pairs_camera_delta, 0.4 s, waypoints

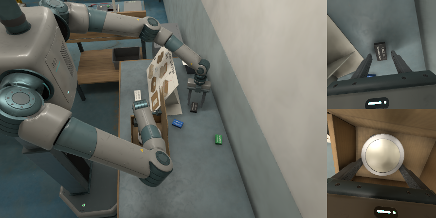R -106 151 1175, -1 60 80, 11 79 -60, 128. L 194 -31 1289, -5 73 68, 98 17 -12, 67. Base. Camera 1050, 1 -61 -80

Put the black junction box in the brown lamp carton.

R: position x=-1 y=-25 z=-60 rotation rx=-0.2 ry=+0.5 rz=-0.1 | L: position x=-1 y=+19 z=+18 rotation rx=+0.0 ry=+0.1 rz=-0.1 | base forward=+0 left=+0 turn_left=+0.0
